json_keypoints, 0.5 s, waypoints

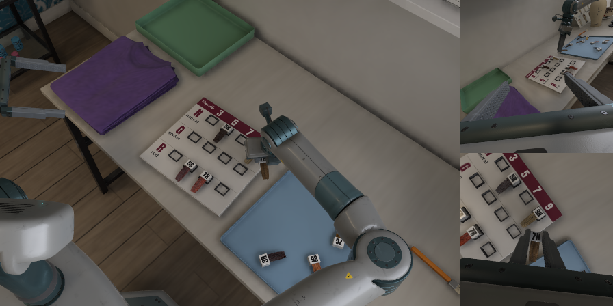R 658 1 78, 23 27 -93, 75 -66 -1, 27. L 371 458 258, 74 -58 -34, -65 -75 -14, 128. Base. Camera 100 -334 1103, 42 34 -84, 66 -75 2
{"right": {"points": [629.5, -31.7, 190.4, 640.0, 16.5, 78.5, 675.1, -14.5, 78.2]}, "left": {"points": [282.5, 527.2, 298.9, 323.6, 402.4, 247.9, 419.4, 513.3, 268.3]}, "base": [0.0, 0.0, 0.000]}

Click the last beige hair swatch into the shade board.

{"right": {"points": [650.1, 97.2, 174.6, 692.7, 120.7, 63.4, 696.6, 83.8, 63.3]}, "left": {"points": [282.3, 527.3, 298.3, 323.4, 402.5, 247.3, 419.3, 513.4, 267.8]}}
